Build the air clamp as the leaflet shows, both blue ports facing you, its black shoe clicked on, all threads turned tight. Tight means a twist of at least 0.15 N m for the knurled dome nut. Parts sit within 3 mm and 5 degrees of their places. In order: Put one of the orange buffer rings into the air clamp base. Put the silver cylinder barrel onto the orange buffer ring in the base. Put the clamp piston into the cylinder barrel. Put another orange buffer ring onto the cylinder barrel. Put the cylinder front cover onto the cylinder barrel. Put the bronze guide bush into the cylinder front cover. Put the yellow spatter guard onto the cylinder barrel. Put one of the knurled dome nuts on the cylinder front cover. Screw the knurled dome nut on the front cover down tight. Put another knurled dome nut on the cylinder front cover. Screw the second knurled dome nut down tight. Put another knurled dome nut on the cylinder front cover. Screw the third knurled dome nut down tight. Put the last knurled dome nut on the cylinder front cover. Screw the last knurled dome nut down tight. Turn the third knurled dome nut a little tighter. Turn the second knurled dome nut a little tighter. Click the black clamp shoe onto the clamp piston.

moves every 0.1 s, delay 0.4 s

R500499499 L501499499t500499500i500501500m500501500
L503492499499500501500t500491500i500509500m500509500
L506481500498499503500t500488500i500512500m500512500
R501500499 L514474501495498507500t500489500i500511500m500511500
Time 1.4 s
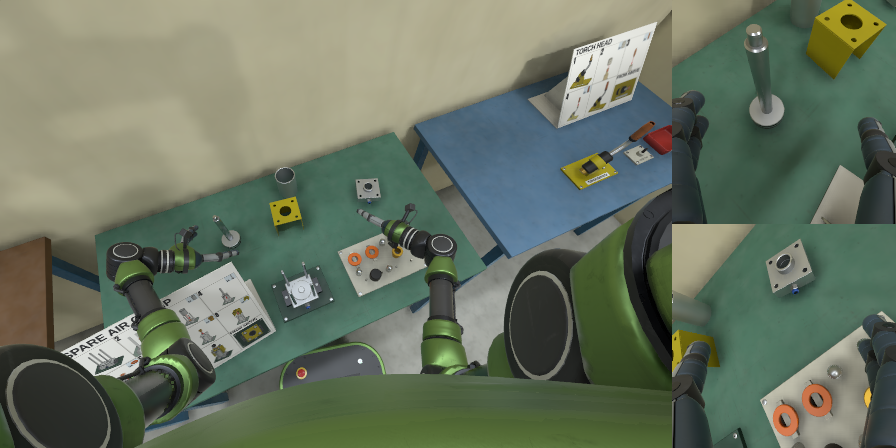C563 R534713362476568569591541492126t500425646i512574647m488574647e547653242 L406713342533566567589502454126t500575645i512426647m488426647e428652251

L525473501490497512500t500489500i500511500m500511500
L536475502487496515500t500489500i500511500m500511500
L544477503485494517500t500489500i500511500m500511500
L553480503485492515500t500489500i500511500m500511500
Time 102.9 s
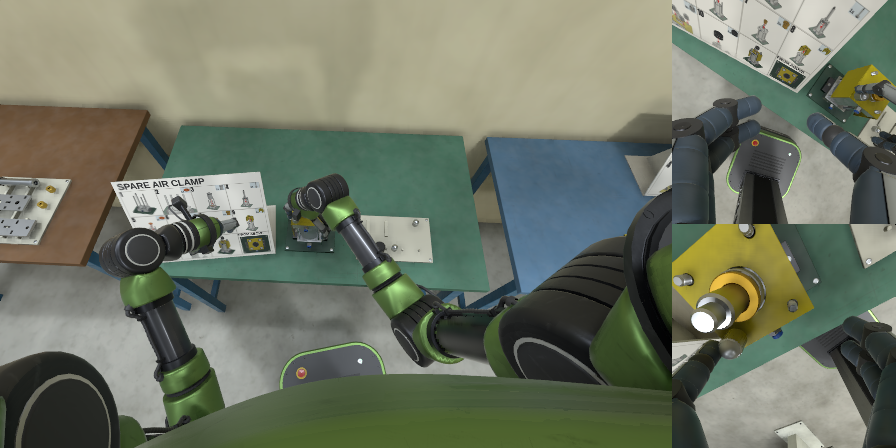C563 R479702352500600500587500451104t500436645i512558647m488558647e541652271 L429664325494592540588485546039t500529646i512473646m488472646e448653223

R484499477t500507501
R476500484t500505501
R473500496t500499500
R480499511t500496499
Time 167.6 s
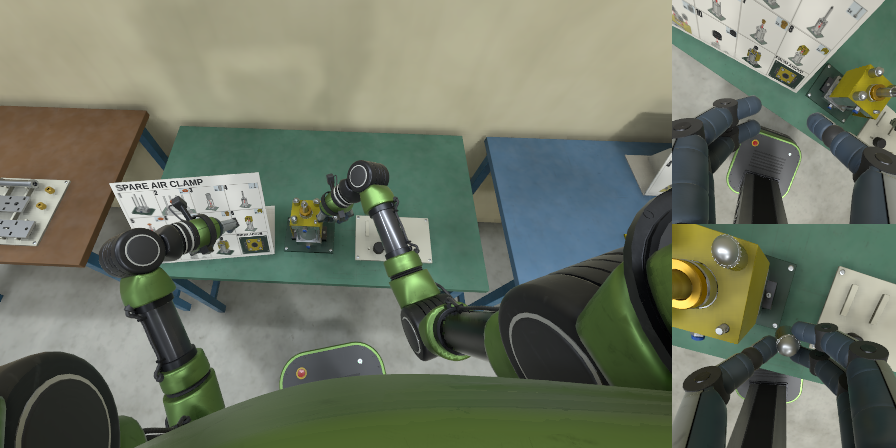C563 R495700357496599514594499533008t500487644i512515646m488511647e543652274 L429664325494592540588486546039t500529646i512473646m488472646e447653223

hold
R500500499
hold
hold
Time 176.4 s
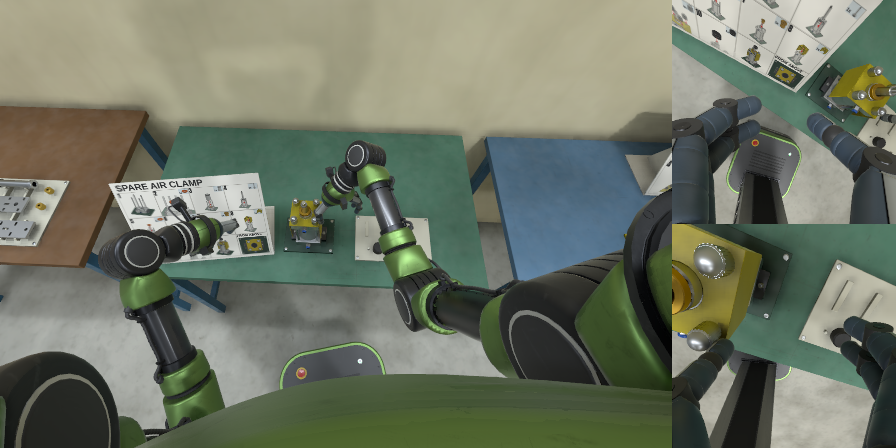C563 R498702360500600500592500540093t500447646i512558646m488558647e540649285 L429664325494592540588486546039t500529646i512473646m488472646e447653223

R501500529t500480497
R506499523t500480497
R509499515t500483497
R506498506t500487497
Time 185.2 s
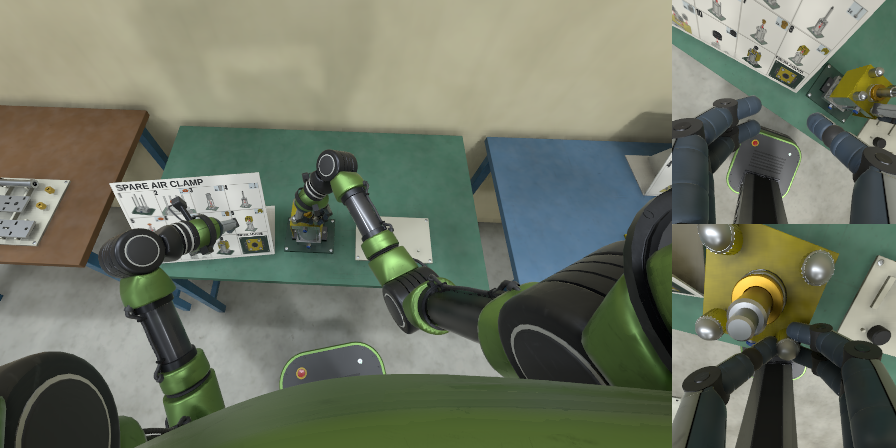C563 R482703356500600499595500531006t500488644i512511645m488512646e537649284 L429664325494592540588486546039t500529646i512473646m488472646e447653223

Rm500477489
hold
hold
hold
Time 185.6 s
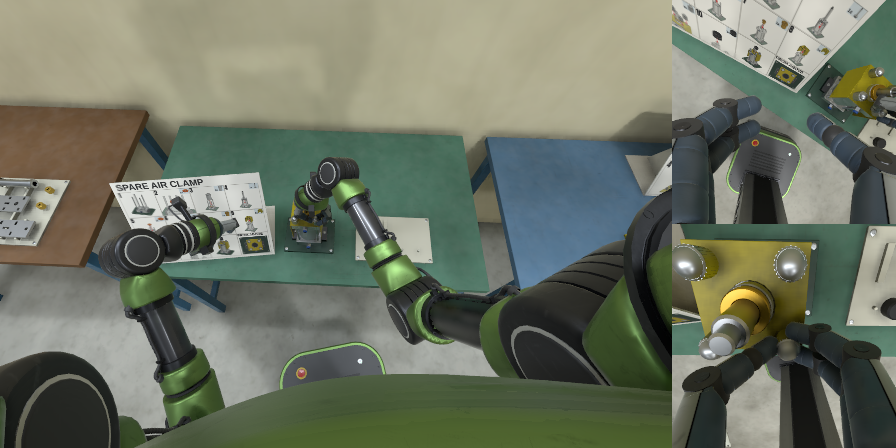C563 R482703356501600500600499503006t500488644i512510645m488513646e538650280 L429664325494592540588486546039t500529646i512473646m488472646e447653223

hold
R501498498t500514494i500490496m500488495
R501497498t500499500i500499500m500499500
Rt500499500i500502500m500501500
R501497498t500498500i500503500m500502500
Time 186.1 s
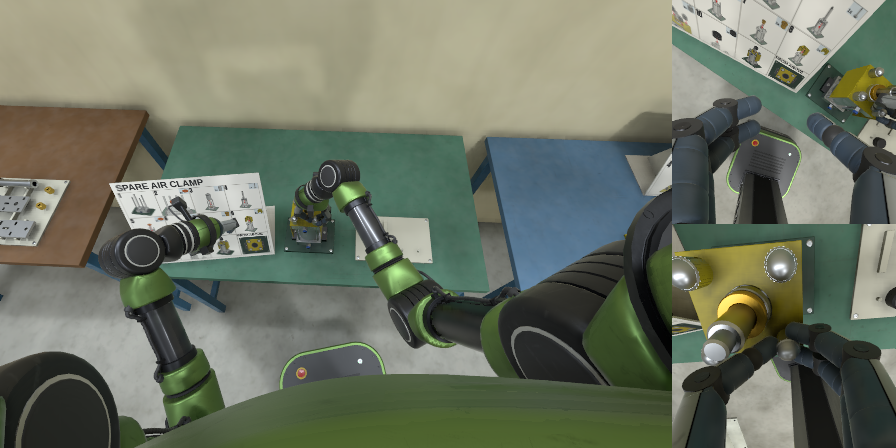C563 R482703356500600500600500496006t500488644i512510645m488513646e539651278 L429664325494592540588486546039t500529646i512473646m488472646e447653222

Rt500497499i500504499m500503499
R501498498t500495500i500507500m500504500
Rt500494501i500507500m500504500
Rt500496502i500506501
Rt500498501i500503501
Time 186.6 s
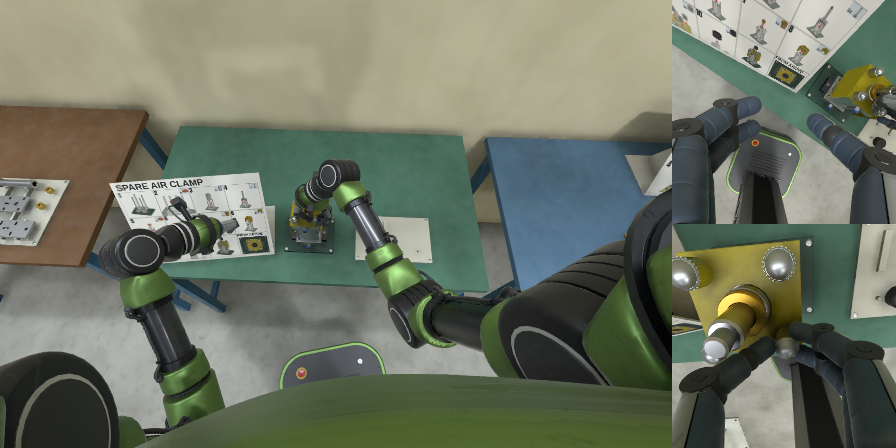C563 R482703356500600500600500496012t500485644i512513646m488516646e539651278 L429664325494592540588486546039t500529646i512473646m488472646e447653223

hold
R500498499
R500489499i500499500
R500477499
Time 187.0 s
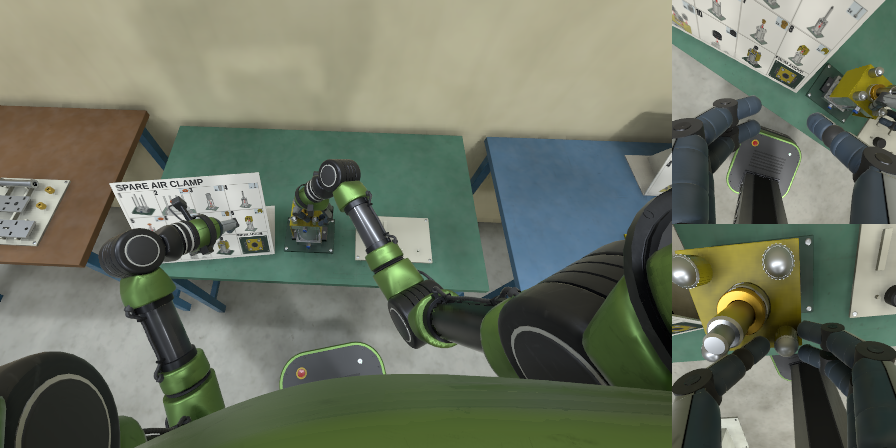C563 R482702356500600500600500496024t500479645i512521646m488520646e539651278 L429664325494592540588486546039t500529646i512473646m488472646e447653223

R500459501
R501448504
R501452518
R502466532
R502492541
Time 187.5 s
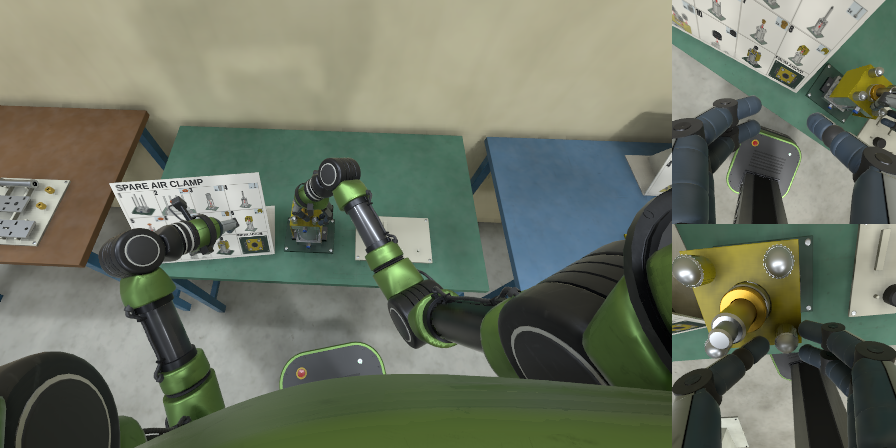C563 R482700356500600500600500496024t500479645i512521647m488520646e539651278 L429664325494592540588486546039t500529646i512473646m488472646e447653223

R503513541
R502526530
R502529516
R502521506
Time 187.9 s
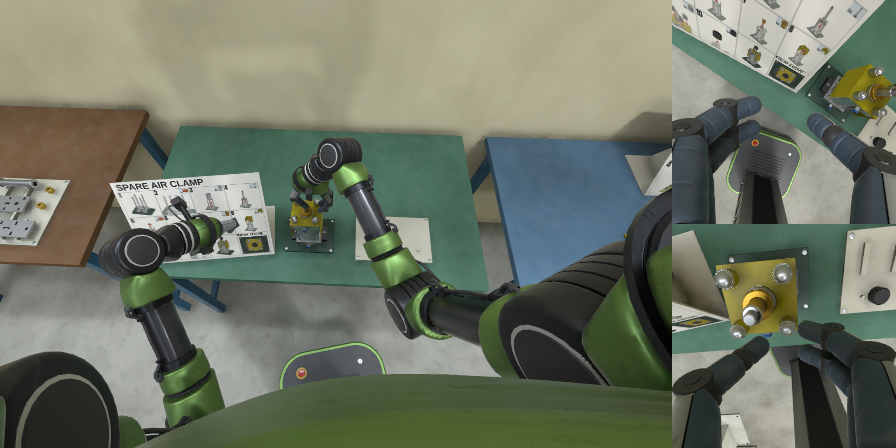C563 R482686360500600500600500496024t500479645i512520647m488520646e537649284 L429664325494592540588486546039t500529646i512473646m488472646e447653223

R501512501
hold
hold
hold
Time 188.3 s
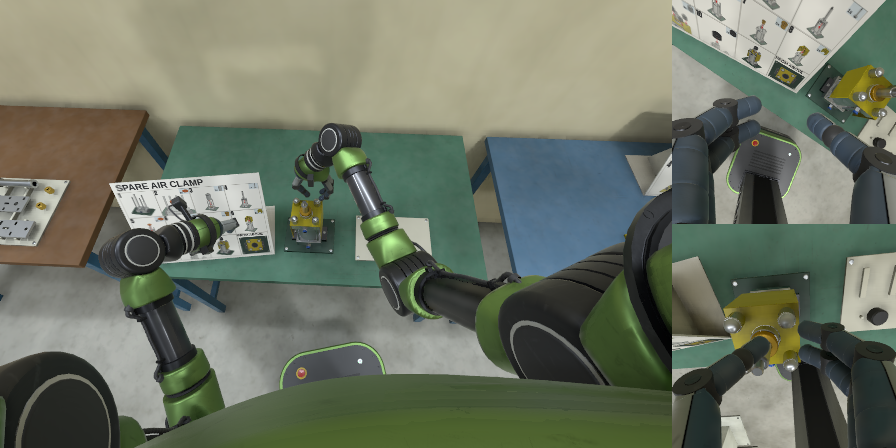C563 R482691371500600499600500496024t500479645i512520647m488520646e535646291 L429664325494592540588486546039t500529646i512473646m488472646e447653222

hold
R501509499
R501518498
R501523498
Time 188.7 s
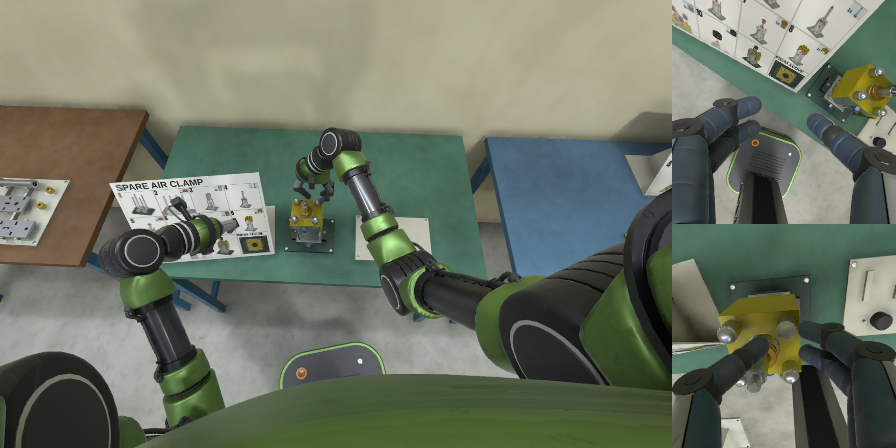C563 R483695372500600500600500496024t500479645i512520647m488520646e535646292 L429664325494592540588486546039t500529646i512473646m488472646e447653223

R501521498
R501515499
hold
hold
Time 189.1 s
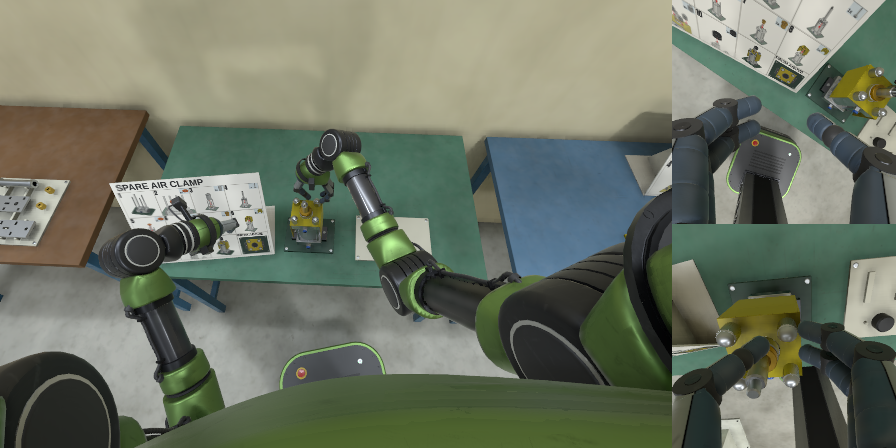C563 R483697371500600500600500496024t500479645i512520647m488520646e535646292 L429664325494592540588486546039t500529646i512473646m488472646e447653223

hold
hold
Rt500504500i500496500m500497500
R500499499t500505500i500495500m500496500
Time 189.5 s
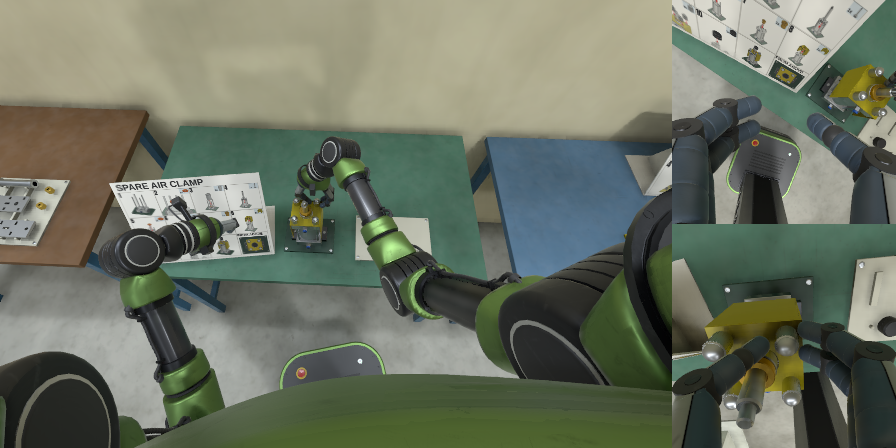C563 R483702371500600500600500496024t500479645i512520647m488520646e535646292 L429664325494592540588486546039t500529646i512473646m488472646e447653223

Ri500495500
Rt500505500i500495500m500496500
Rt500505500i500495500m500496500
R500499499500502500500t500505500i500499500
R501499499500509500500t500505498i500495498m500497499
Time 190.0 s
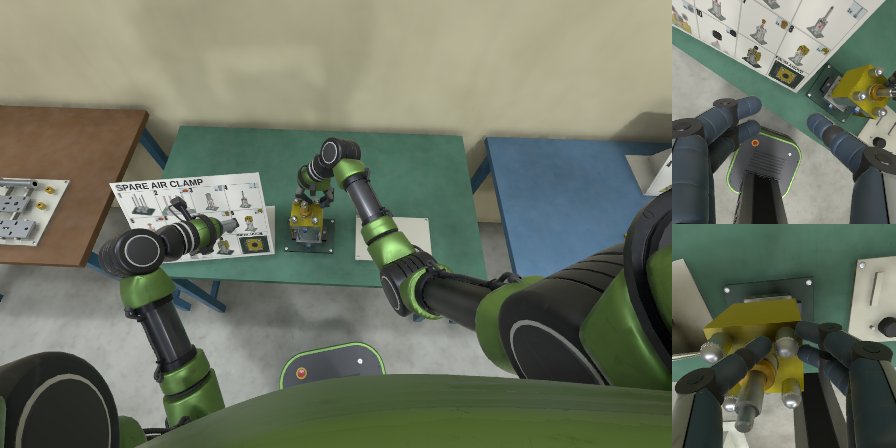C563 R483703371500600500600500496019t500482645i512517647m488518646e535646291 L429664325494592540588486546039t500529646i512473646m488472646e447653223

R501499499500516500500t500516492i500486494m500488495
R501499499500522500500t500526485i500477489m500480491
R501499499500525500500t500528483i500475488m500478490
R501499499501527500500t500528483
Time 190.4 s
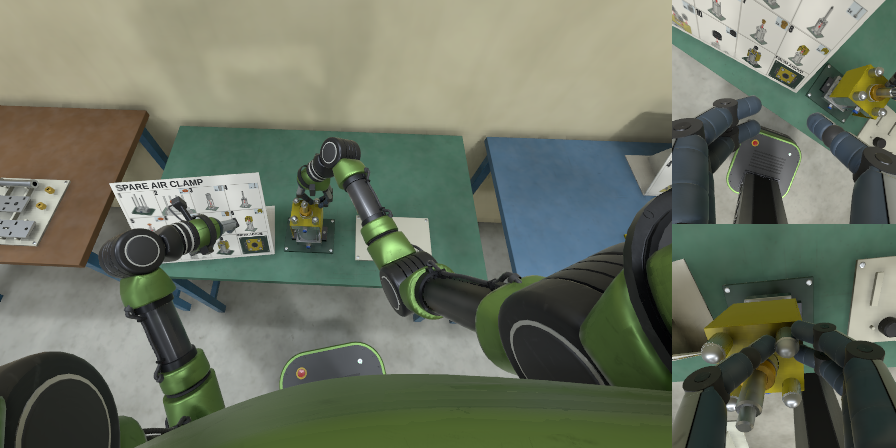C563 R483703371500600500600500495012t500485646i512515647m488515647e535646291 L429664325494592540588486546039t500529646i512473646m488472646e447653223

R501498499501528500500t500527484
R501498499501528500500
R501498499500528500500
R501498499500528500500
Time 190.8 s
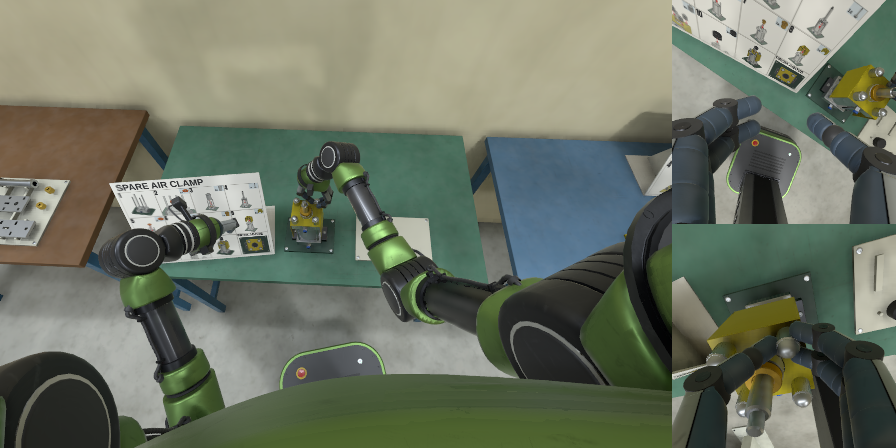C563 R483703371500600499597500476007t500488644i512513646m488512645e536647289 L429664325494592540588486546039t500529646i512473646m488472646e447653223

R501498498500526500500
R501498498501520500500
hold
hold
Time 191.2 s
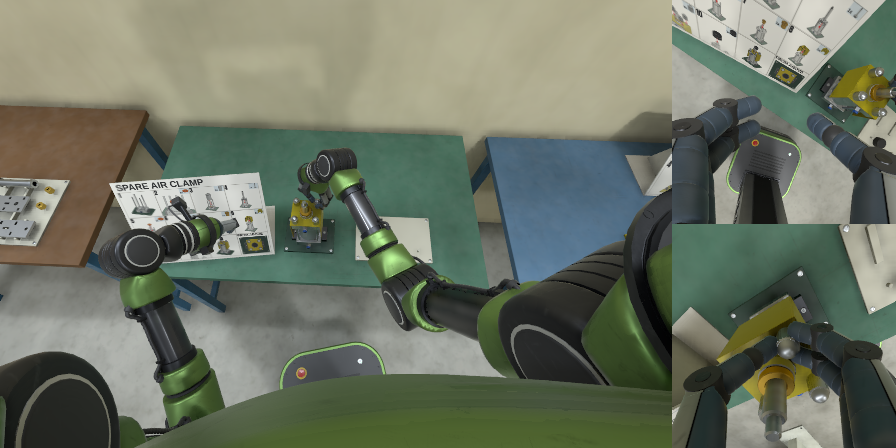C563 R483703372500600500586500449006t500488644i512512646m488512645e536648285 L429664325494592540588486546039t500529646i512473646m488472646e447653222

hold
hold
hold
Rt500521489i500483492m500484493
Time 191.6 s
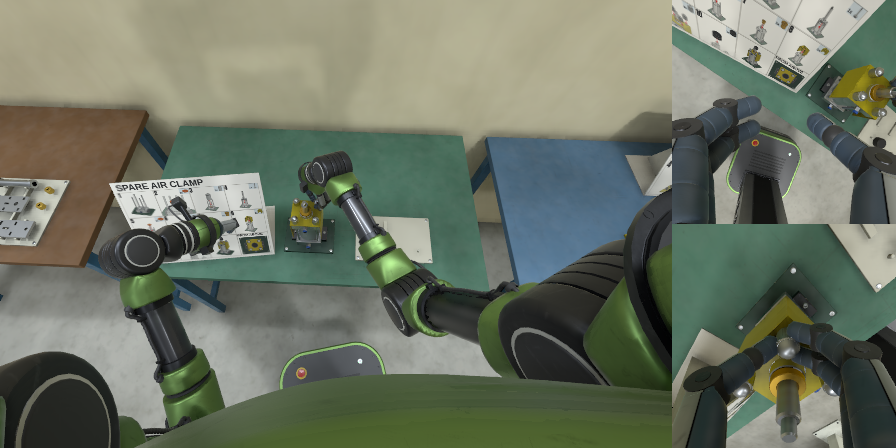C563 R483703372500600500573500431006t500488644i512511646m488512645e536649283 L429664325494592540588486546039t500529646i512473646m488472646e447653222

Rt500507497i500494498m500494498
R501497498t500499500i500501500m500501500
R500496498t500498500i500502500m500502500
Rt500498500i500503500m500503500
Rt500497500i500504500m500504500
Rt500495500i500507499m500505500
Rt500495501i500507500m500504501
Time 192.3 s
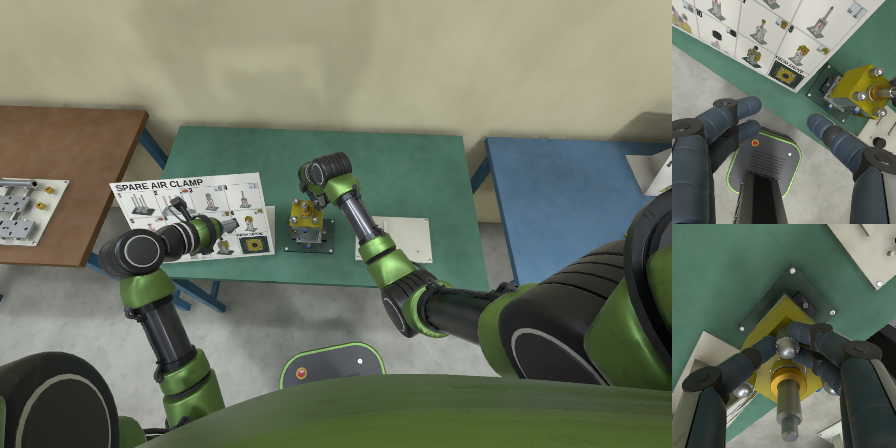C563 R483703372500600500572500430009t500486644i512512646m488513646e536649283 L429664325494592540588486546039t500529646i512473646m488472646e447653222

Ri500504500
Rm500502501
R501500499500499500500
R501500499500492500500m500501500
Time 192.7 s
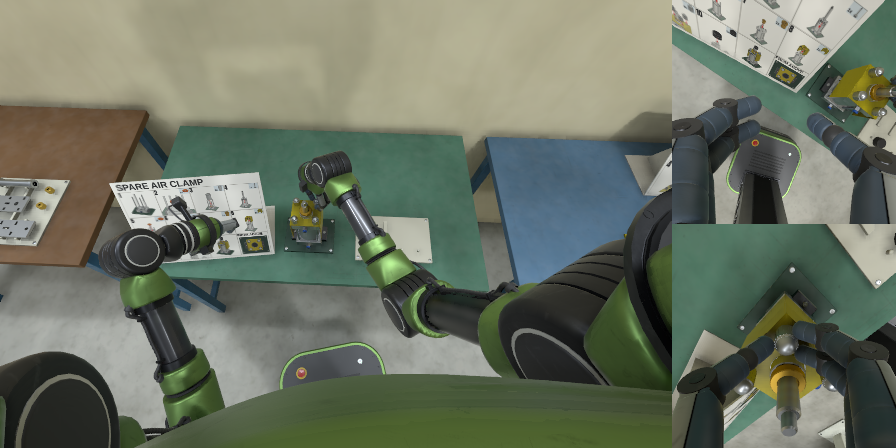C563 R483702372500600500571500430017t500482645i512517646m488517646e536649283 L429664325494592540588486546039t500529646i512473646m488472646e447653223

R501500499500484500500
R501500499500477500500
R501500499500474501500
R500499499500473501500
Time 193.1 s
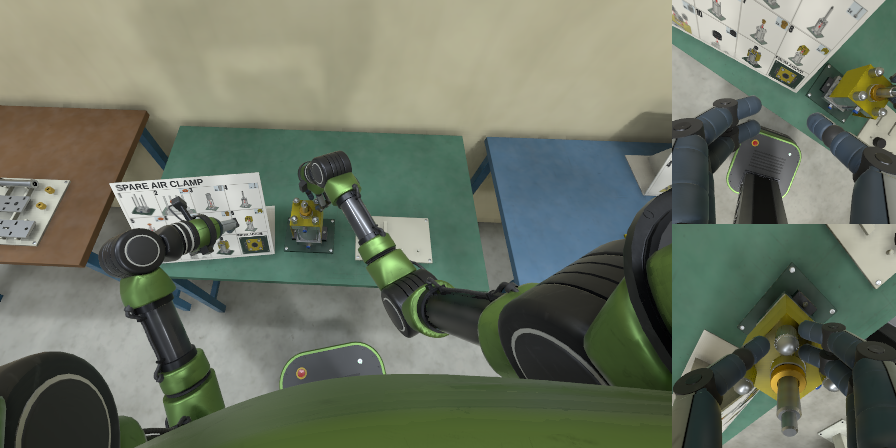C563 R483702372500600500572500430024t500479646i512521646m488520647e536649283 L429664325494592540588486546039t500529646i512473646m488472646e447653223

R500500499500473501500
R500500499500473500500
R500500499500473500500
R500499499500472500500
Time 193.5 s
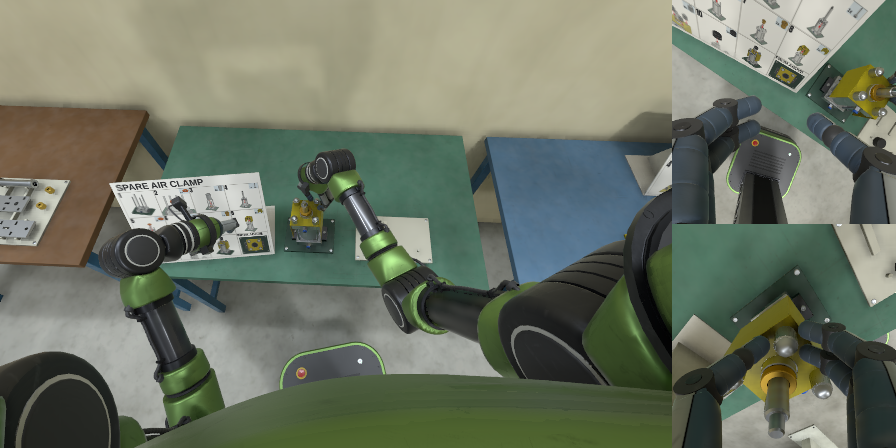C563 R483702372500600500586500448024t500479646i512521646m488520647e536649285 L429664325494592540588486546039t500529646i512473646m488472646e447653223

R500499499500474500500
R501500499500481500500
hold
R501500499499495500500
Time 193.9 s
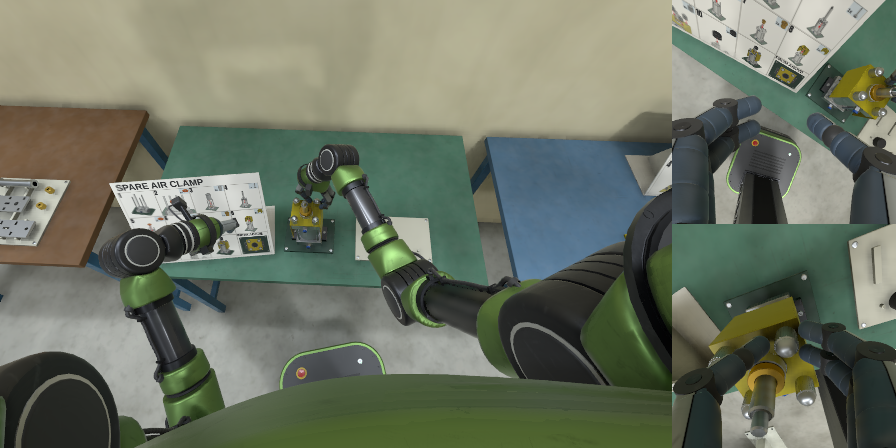C563 R483703372500600500597500475024t500479646i512521646m488520647e536647288 L429664325494592540588486546039t500529646i512473646m488472646e447653223

hold
hold
hold
Rt500504500i500497500m500496500
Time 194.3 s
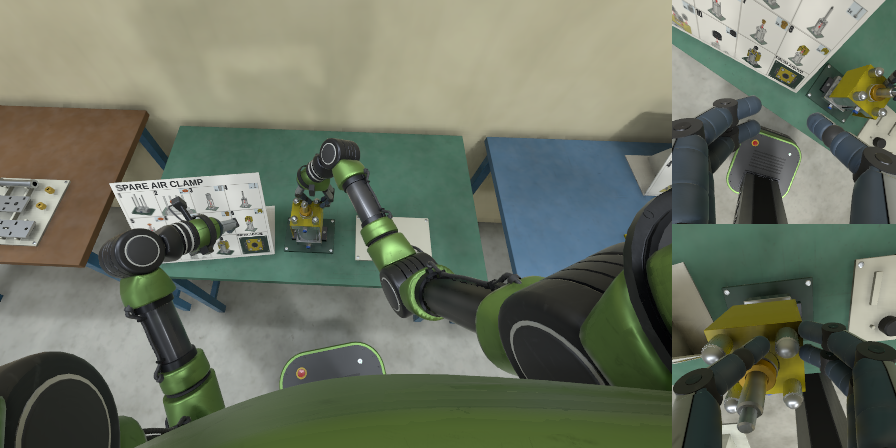C563 R483703371500600500600500494024t500479646i512521646m488520647e535646291 L429664325494592540588486546039t500529646i512473646m488472646e447653223

Rt500505500i500496500m500495500
Rt500505500i500496500m500495500
Rt500505500i500496500m500495500
Rt500505500i500496500m500495500
R500499499501502500500t500503500i500496500m500495500
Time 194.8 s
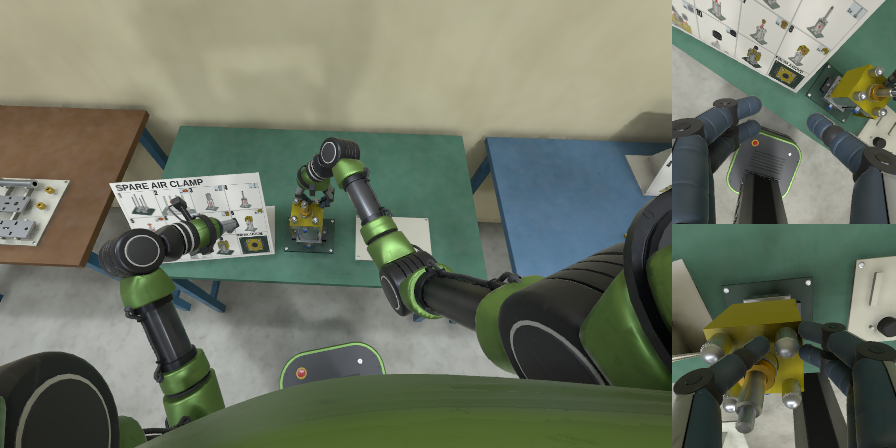C563 R483703371501600500600499496023t500480646i512520646m488520647e535646292 L429664325494592540588486546039t500529646i512473646m488472646e447653223

R501499499501508500500t500500499i500496500m500499499
R501499499500516500500t500503499i500499500m500498499
R501499499500522501500t500514494i500492497m500489496
R500499499500526500500t500523489i500486494m500482493
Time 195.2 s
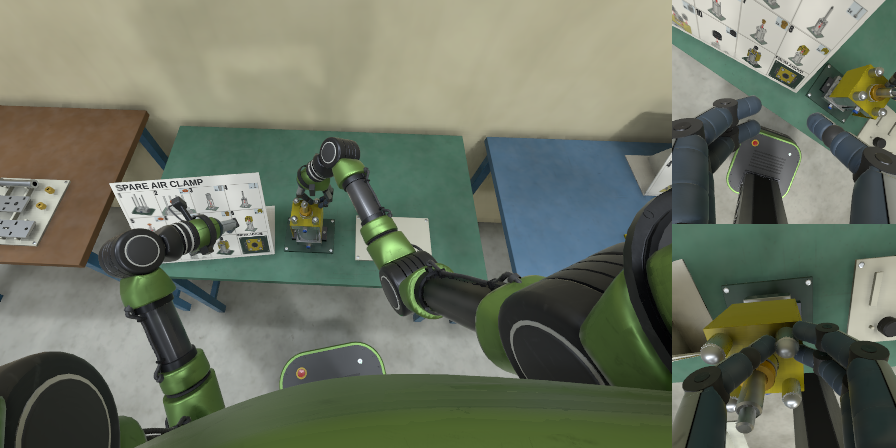C563 R483703371500600500600499496012t500485646i512515646m488514647e535646292 L429664325494592540588486546039t500529646i512473646m488472646e447653223

R501499499500527500500t500523488i500485493m500481492
R501499499501527500500t500525486i500483492m500480490
R501499499501528500500t500527485i500481491m500478489
R501498499501528500500t500529483i500479490m500476488
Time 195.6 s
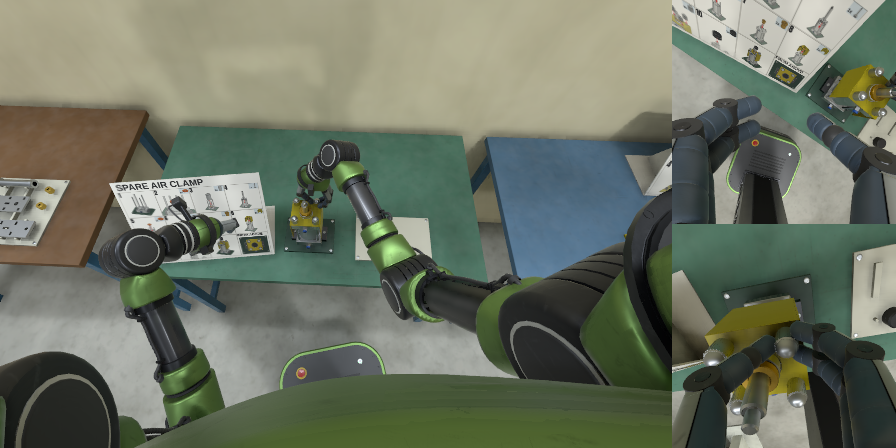C563 R483703371500600500599500483010t500486646i512513646m488513647e535647290 L429664325494592540588486546039t500529646i512473646m488472646e447653223

R501498499500528500500i500479489
R501498499500527501500
R501498499500520501500
R501498498
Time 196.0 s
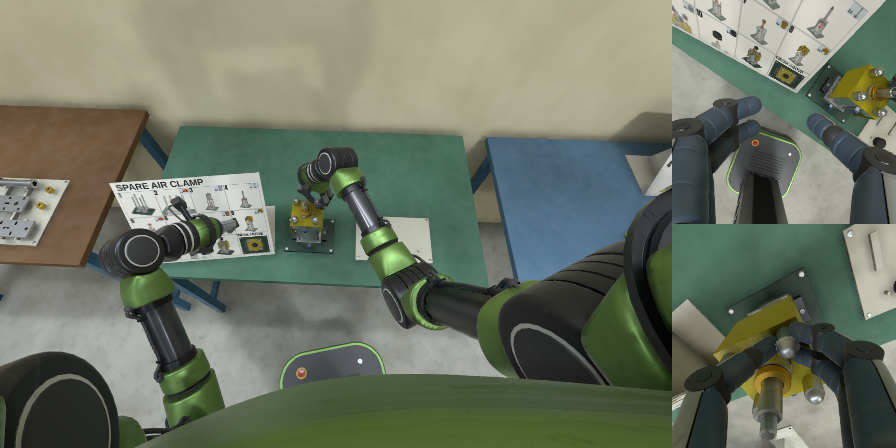C563 R483703371501600500590499456007t500488645i512513646m488512646e536648286 L429664325494592540588486546039t500529646i512473646m488472646e447653223

R501498498501506500500
hold
hold
hold
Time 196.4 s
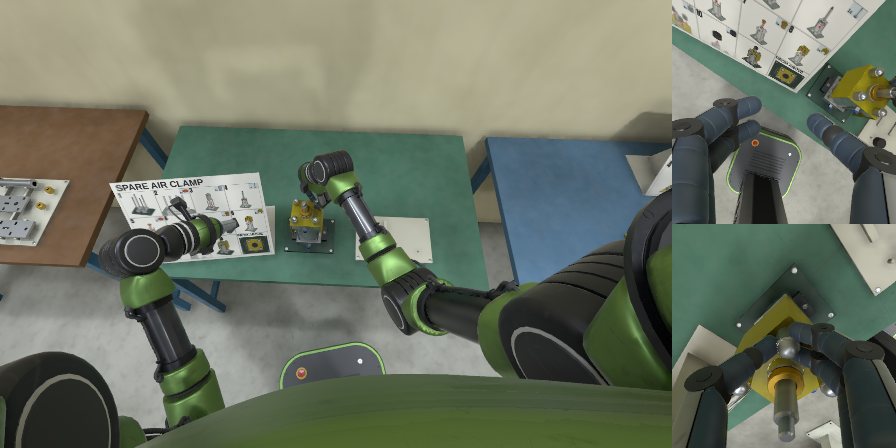C563 R483703372500600499575500434007t500488645i512512646m488512646e536649283 L429664325494592540588486546039t500529646i512473646m488472646e447653222

Rt500523488i500484493m500482492
Rt500508497i500495498m500494498
R500497497t500499500i500501500m500501500
R500496497t500498500i500502500m500502500
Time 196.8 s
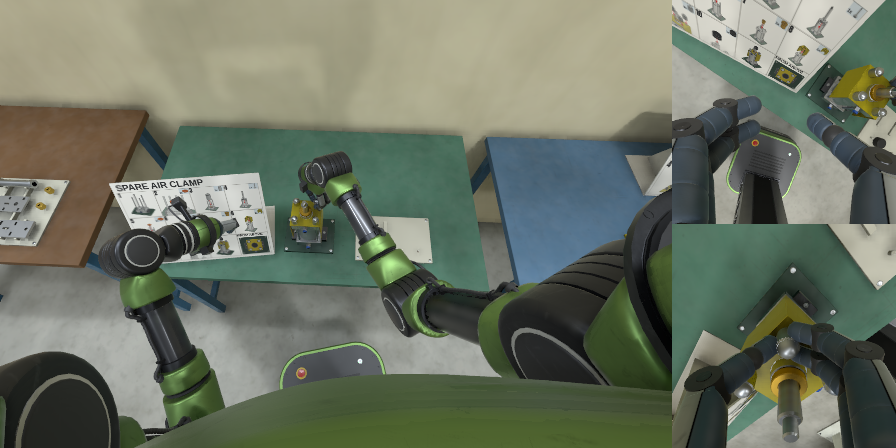C563 R483703372500600500571500430007t500488645i512512645m488512646e536649283 L429664325494592540588486546039t500529646i512473646m488472646e447653222

R500497498t500497500i500503500m500503500
Rt500497499i500503499m500504499
Rt500495500i500506500m500506500
Rt500495500
Ri500503501
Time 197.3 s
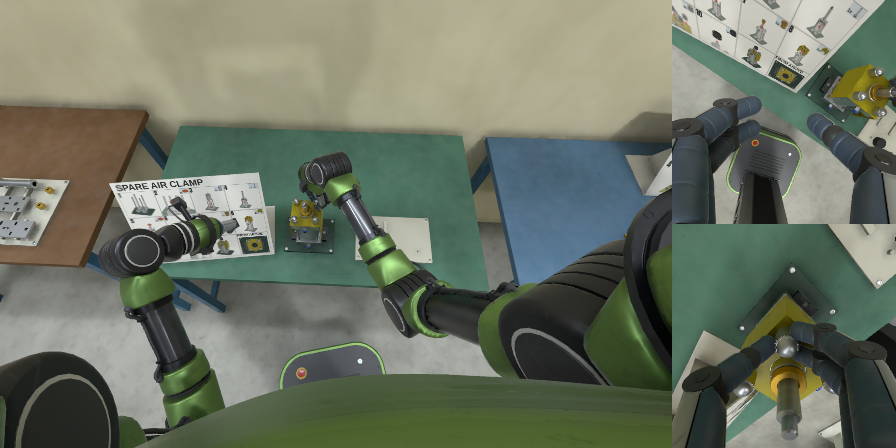C563 R483702372500600500571500430012t500485646i512514646m488514647e536649283 L429664325494592540588486546039t500529646i512473646m488472646e447653223

R501499499t500499500
R501499499500499500500
R501499499500492500500
R501500499500484500500
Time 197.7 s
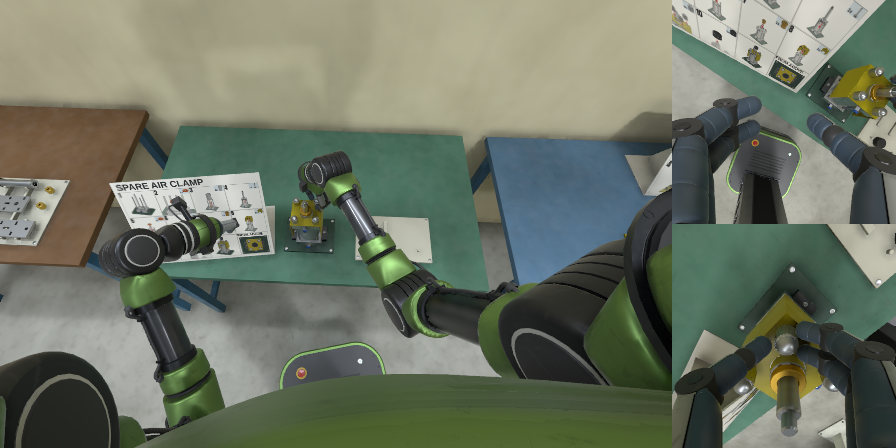C563 R483702372500600500571500430022t500480645i512519646m488519647e536649283 L429664325494592540588486546039t500529646i512473646m488472646e447653223

R500500499500477500500
R500500499500474500500
R500499499500473501500
R500500499500473501500
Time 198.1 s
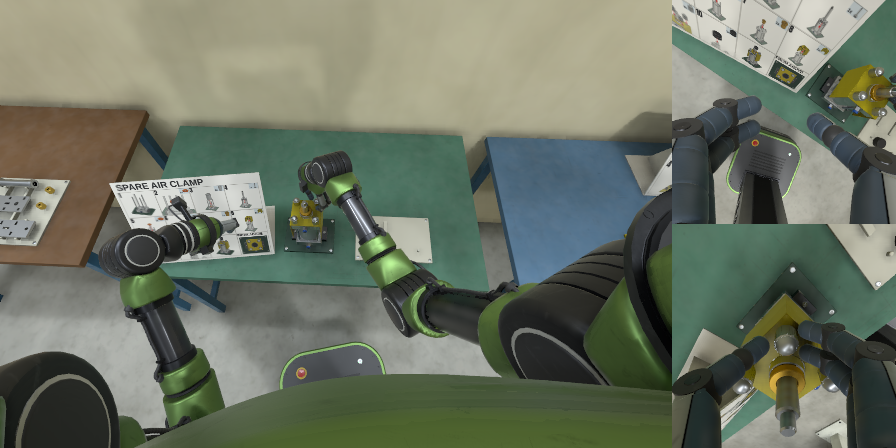C563 R483702372500600500574500433024t500479645i512521646m488520647e536649283 L429664325494592540588486546039t500529646i512473646m488472646e447653223

R501500499500473501500
R501500499500473500500
R500500499500472500500
R500500499500474500500
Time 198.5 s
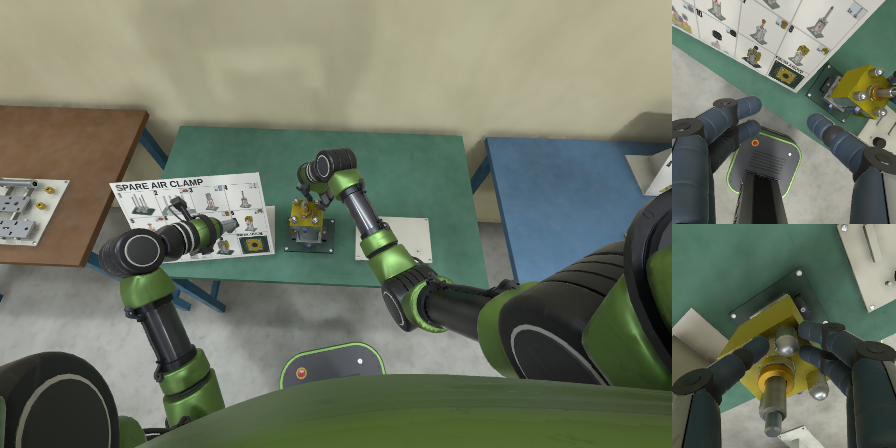C563 R483702372500600500589500455024t500479645i512520647m488520647e536648285 L429664325494592540588486546039t500529646i512473646m488472646e447653223

R500500499500480500500
hold
hold
hold
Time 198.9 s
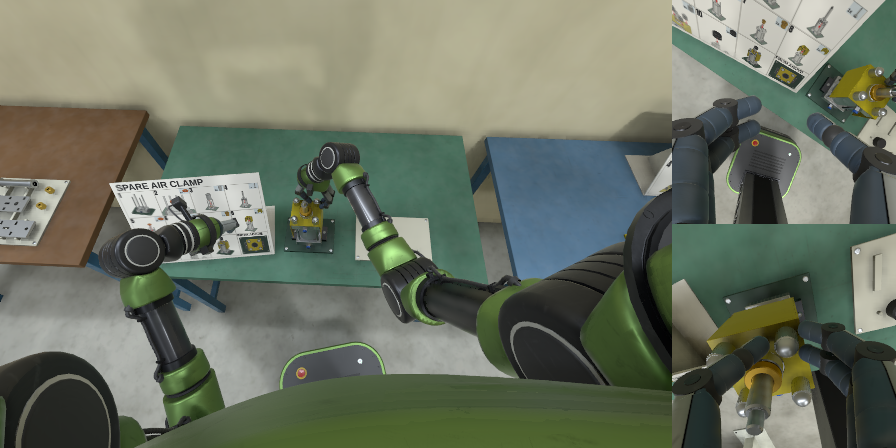C563 R483703371500600500598500482024t500479645i512520647m488520647e535647289 L429664325494592540588486546039t500529646i512473646m488472646e447653223

hold
hold
Rt500504500i500495500m500495500
R501499499500501500500
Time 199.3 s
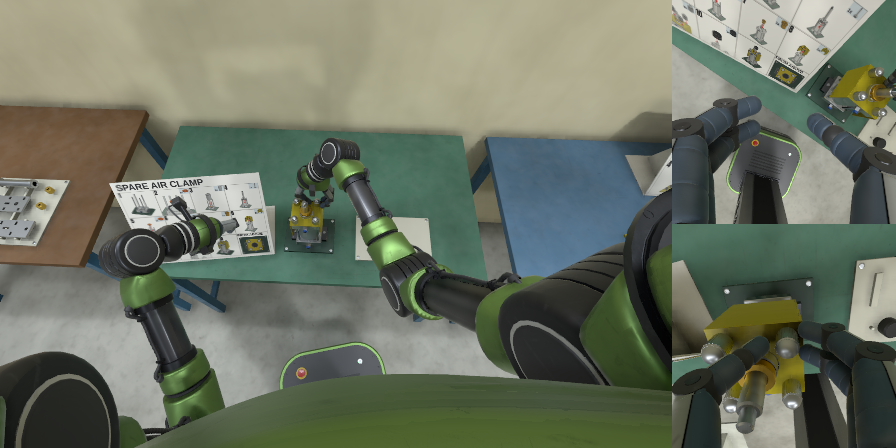C563 R483703371500600500600500496024t500479645i512520647m488520647e535646291 L429664325494592540588486546039t500529646i512473646m488472646e447653223

Rt500504500i500495500m500495500
R501499499500500500500t500504500i500495500m500495500
Rt500504500i500495500m500495500
R500499499500501500500t500504500i500495500m500497500
R500499499500508500500t500505498i500496498m500495498
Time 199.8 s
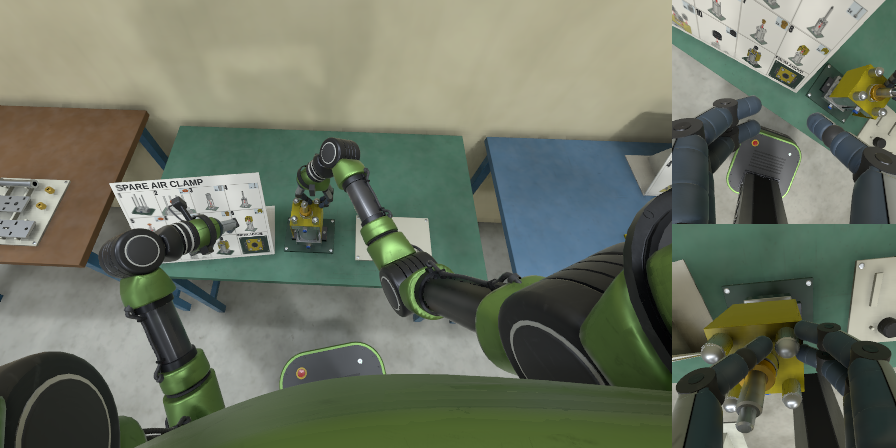C563 R483703371500600500600500495017t500482645i512517647m488516647e535646291 L429664325494592540588486546039t500529646i512473646m488472646e447653223

R500499499500516500500t500516492i500487494m500487494
R500499499500522500500t500526485i500479489m500478489
R501499499500526500500t500521489i500482492m500482492
R501498499500527501500t500518491i500485493m500485493
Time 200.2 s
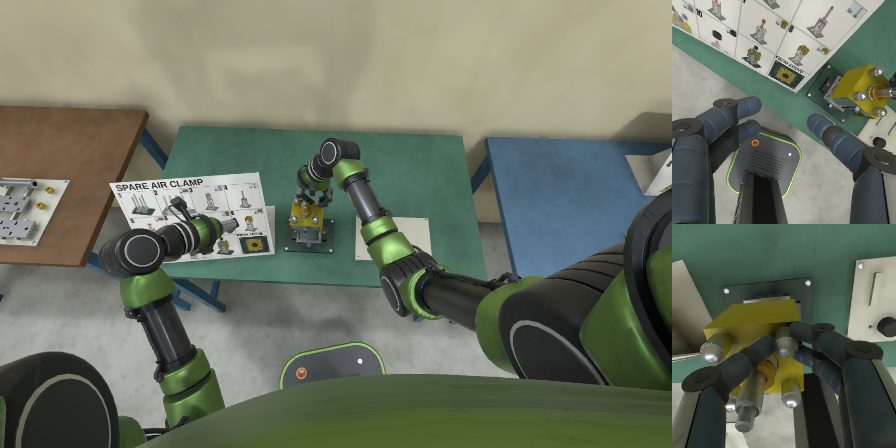C563 R483703372500600500600500495011t500485646i512513647m488514647e535646291 L429664325494592540588486546039t500529646i512473646m488472646e447653223

R501498499500528501500t500520489i500483492m500483492
R501498499501528501500t500523487i500481491m500480490
R500498499501528500500t500526485i500480490m500478489
R500498498501528500500
